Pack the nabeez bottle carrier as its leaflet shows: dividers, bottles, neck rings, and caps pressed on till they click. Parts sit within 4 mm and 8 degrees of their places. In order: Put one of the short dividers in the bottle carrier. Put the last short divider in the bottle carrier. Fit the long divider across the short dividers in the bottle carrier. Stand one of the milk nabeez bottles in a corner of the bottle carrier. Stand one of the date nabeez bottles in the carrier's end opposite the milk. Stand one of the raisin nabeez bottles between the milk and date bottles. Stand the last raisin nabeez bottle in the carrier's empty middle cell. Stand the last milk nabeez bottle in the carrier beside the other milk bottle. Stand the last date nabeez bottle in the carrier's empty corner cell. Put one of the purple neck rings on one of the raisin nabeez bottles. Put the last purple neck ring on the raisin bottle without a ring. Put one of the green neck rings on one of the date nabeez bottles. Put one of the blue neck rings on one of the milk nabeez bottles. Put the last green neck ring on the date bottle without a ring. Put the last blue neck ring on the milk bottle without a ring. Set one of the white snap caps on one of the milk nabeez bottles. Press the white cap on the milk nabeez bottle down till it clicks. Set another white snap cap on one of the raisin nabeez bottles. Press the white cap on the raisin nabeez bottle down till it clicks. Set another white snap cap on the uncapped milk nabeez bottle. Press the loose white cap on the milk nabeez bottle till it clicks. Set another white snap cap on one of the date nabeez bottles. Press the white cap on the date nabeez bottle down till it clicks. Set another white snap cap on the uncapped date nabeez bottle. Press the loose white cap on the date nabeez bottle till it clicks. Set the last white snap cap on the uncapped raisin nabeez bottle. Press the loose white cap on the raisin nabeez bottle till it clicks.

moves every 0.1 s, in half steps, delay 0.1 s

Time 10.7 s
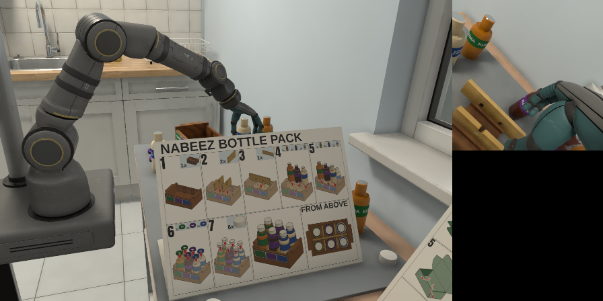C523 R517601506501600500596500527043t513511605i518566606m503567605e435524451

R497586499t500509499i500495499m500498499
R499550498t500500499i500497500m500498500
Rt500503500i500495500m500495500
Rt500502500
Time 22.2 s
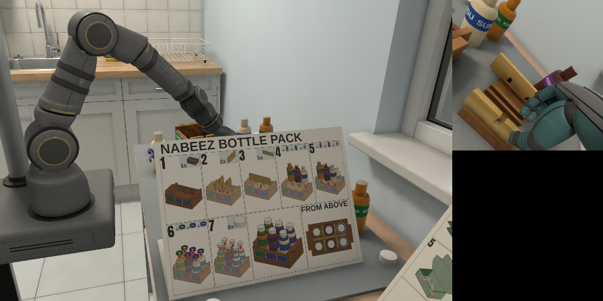C523 R505615503500600500596500528025t513520605i518558605m503558605e430522455

R501508497t500506500i500495500m500495500e507504496
R500524500501500502500
R500536500i500495500m500495500
R500540500t500505500i500495500m500495500
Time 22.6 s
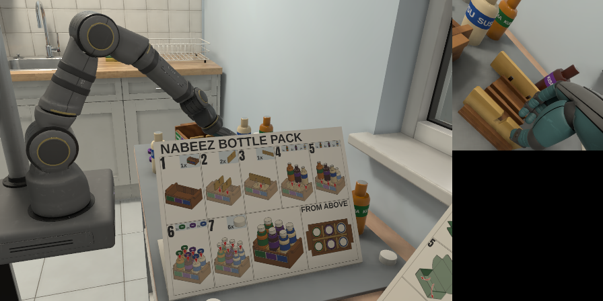C523 R505617503500600500596500528017t513524605i518554605m503554605e430522455

R500532500t499504500i500495500m500495500
R499520498t499504500i500495500m500495500
Rt500505500i500494500m500495500
Rt500505500i500494500m500495500
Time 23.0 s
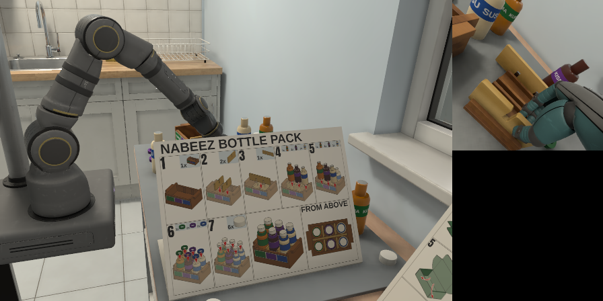C523 R505622503500600500596500528007t513529605i518549606m503549605e432524458

Rt500500499i500494500m500497500
Rt501512496i499492497m500497498
Rt503524490i499486493m500494496
Rt504533483i498481489m501491495
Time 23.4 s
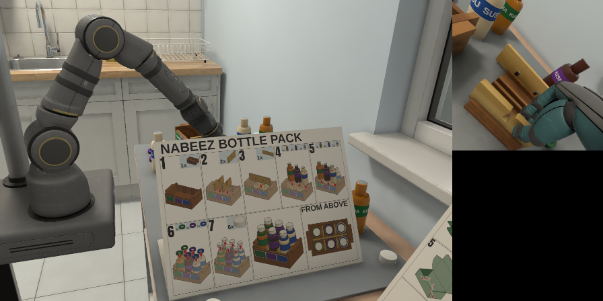C523 R505622503500600500596500528004t513529605i518546606m503546605e432524458

Ri498481489m501491495
Ri497479489m501489495
Rt505530484
hold
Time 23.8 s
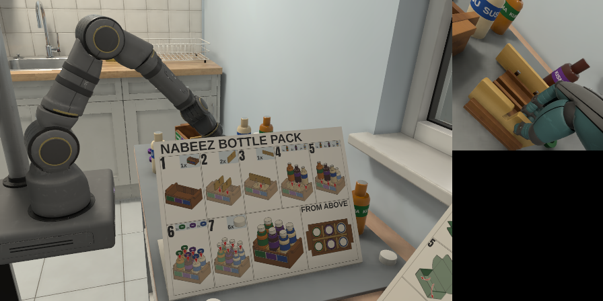C523 R505622503500600500596500528002t513532604i518546606m505547605e432524458

Rm499488494
hold
hold
Rm502489494
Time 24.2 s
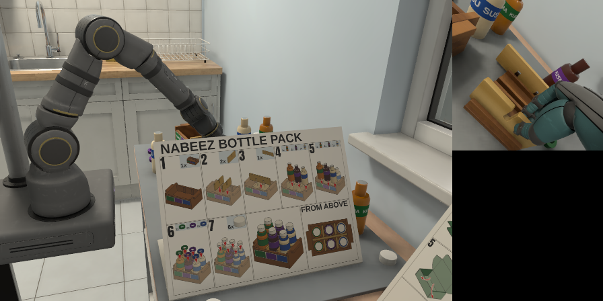C523 R505622503500600500596500528002t513532604i517546606m501546605e432524458

hold
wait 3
R500472500
R499442504500496500500
R496412518498486501500
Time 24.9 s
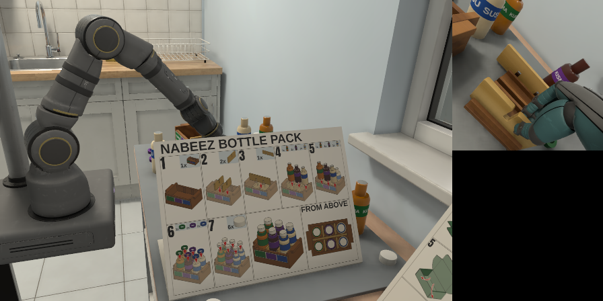C523 R505622503500600500596500528002t513532604i517546606m502546605e432524458

R489398535498472501500
R480402553497456499500
R474414568497444499500
R470434582497434499500
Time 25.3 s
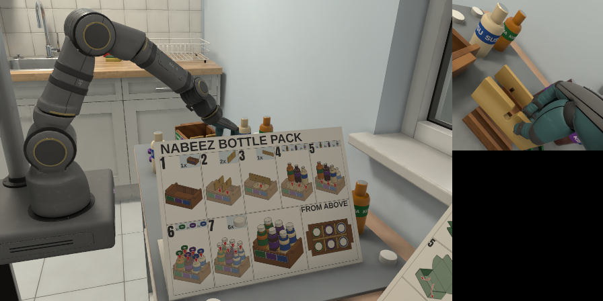C523 R504607507500600499592501538002t513532604i517547606m502546605e429521451

R468452593497424499500
R463470599497418499500
R463480603499416496500
R463488603499414496500
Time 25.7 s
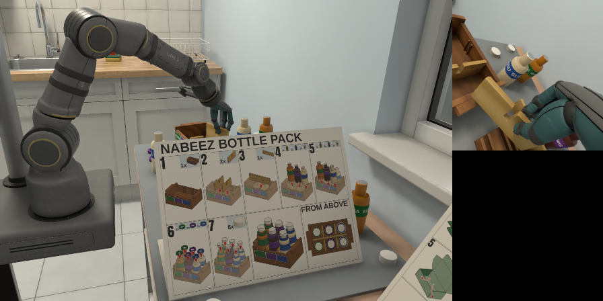C523 R498599521501600497572501570002t513532604i517547606m502546605e432522448

R463492603501414496500
R463494603501414496500
R462496601501416496500
R461496604501416496500
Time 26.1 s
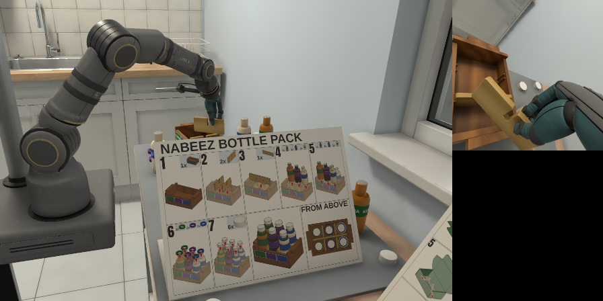C523 R493597537504600498533501594002t513532604i517547606m502546605e444529449

R461498604501416496500
R461500604501416497500
R463506599501418497500
R470520580501432497500
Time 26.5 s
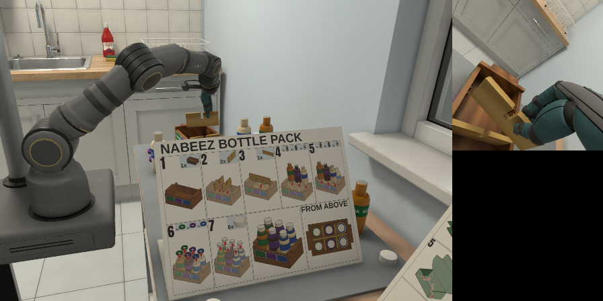C523 R487596554507600500488501599002t513532604i517547606m502546605e454542459

R478530556501452497500
R489528531501472497500
hold
R499504504502496499500
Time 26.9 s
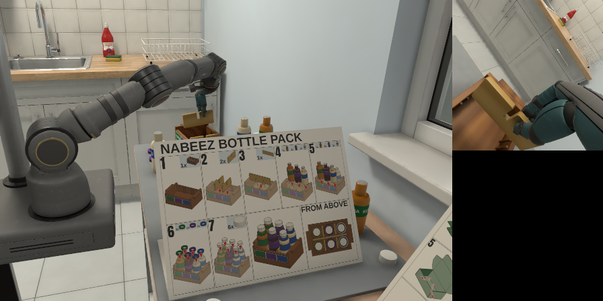C523 R482600565508600503458501591001t513532604i517547606m502546605e455555472

hold
R499498498
hold
hold
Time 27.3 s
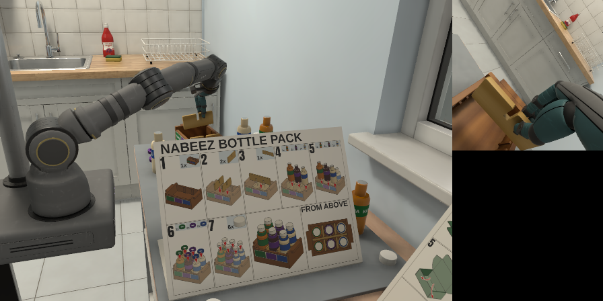C523 R482601566508600503456501590001t513532604i517547606m502546605e455556473

hold
R501498497501490502500
R503500497504484505500
R503510497504482505500
R501520497
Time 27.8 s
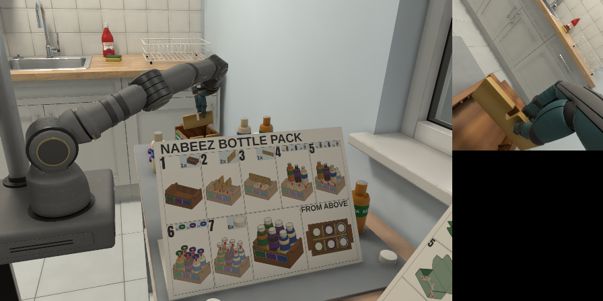C523 R482601566506600505452499588001t513532604i517547606m502546605e455557474

R501528497
R499528496
R499524496
R496516495
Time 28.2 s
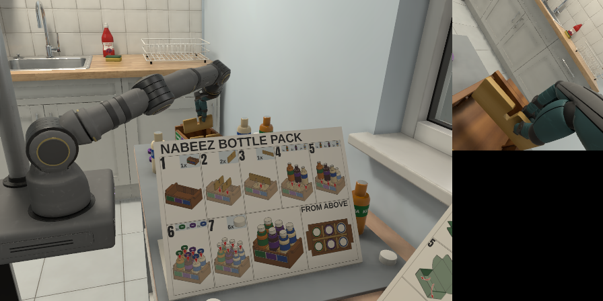C523 R482605566505600506449498586001t513532604i517547606m502546605e456560475

R497510497499500503500
R499510496497500505500
R504512499494500508500
R504520501493500511500
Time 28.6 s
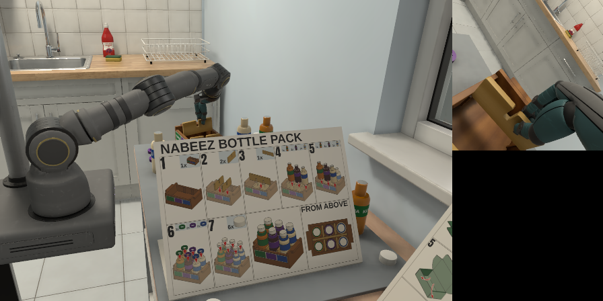C523 R482608565504600505449498586001t513532604i517547606m502546605e457561474

R505528503493500511500
R504538501495500510500
R506546500
R506558498
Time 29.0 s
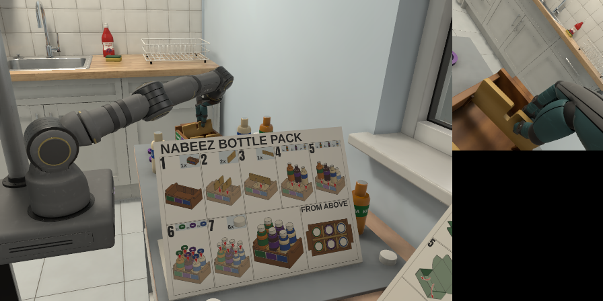C523 R482610566498600502449497586001t514532604i517547606m502546604e455566479

R506552498
R504538499
hold
hold
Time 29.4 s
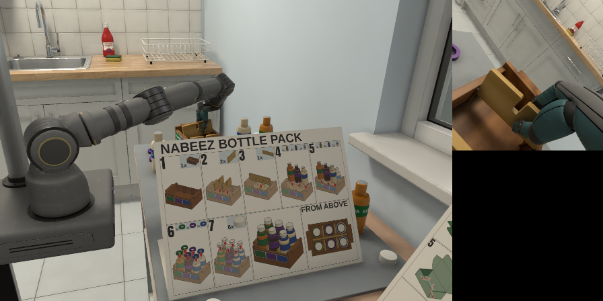C523 R482615566497600502449497586001t516532604i517547606m502546604e455569480

hold
R502502499
R502484499
R502464499
R502446499
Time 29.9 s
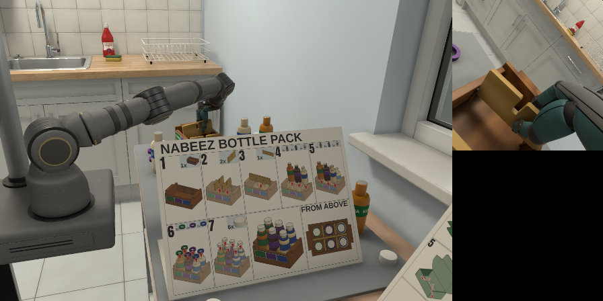C523 R482615566497600501449498586001t516532604i517547606m502546605e455569480

R501432497
R501434497
R501438497
R501446497e468508536
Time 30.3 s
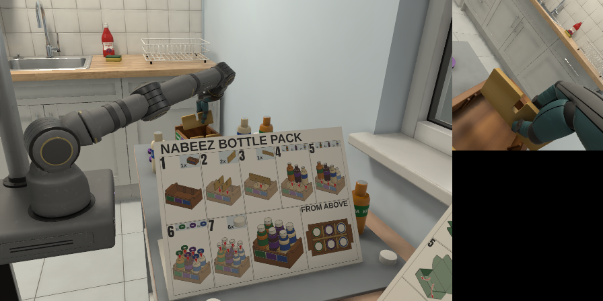C523 R483605566497600501449498586001t517532604i517547606m502544604e453567482

R499464498e472512530
hold
hold
hold
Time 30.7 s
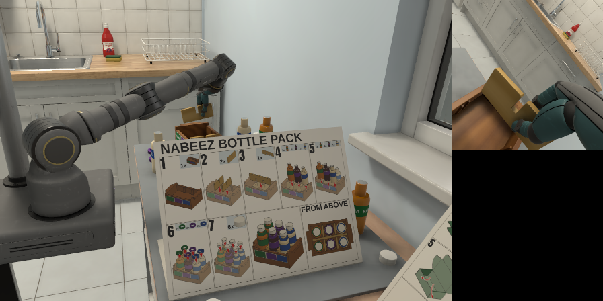C523 R483600566497600501449498586000t517532604i517547606m502544604e448568487

hold
hold
R501500497501498502500
Re499504503
Re499506503
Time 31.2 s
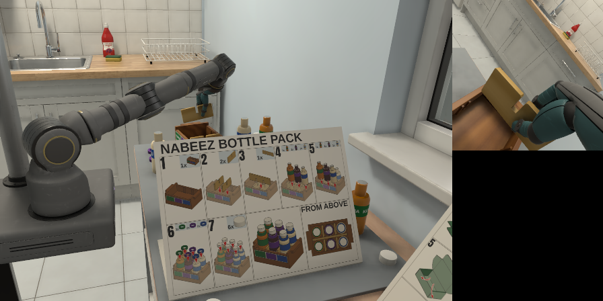C523 R483600566497600501449497586000t517532604i517547606m502544604e448568487

Re497510503
R499500498e499512503
Re498510501
hold
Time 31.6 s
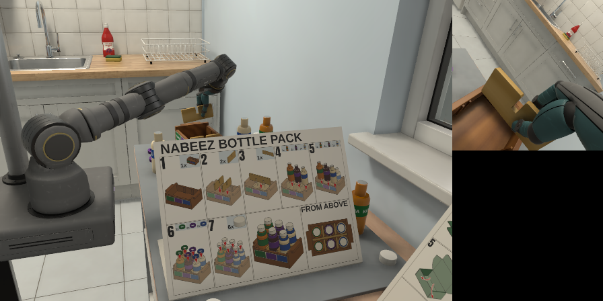C523 R483600566497600501448497585000t517532604i517547606m502544604e448568488

hold
hold
hold
hold
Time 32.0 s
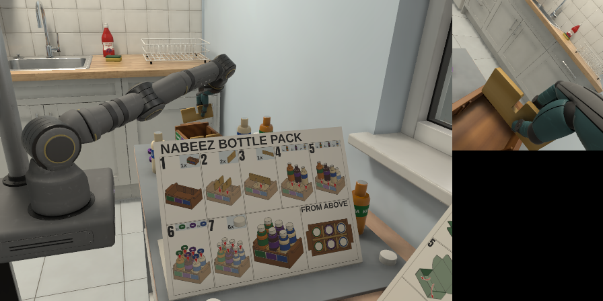C523 R483600566497600501448497585000t517532604i517547606m502544604e448568488

R499482496
R499476496502500499500
hold
hold
R501494497500500500500
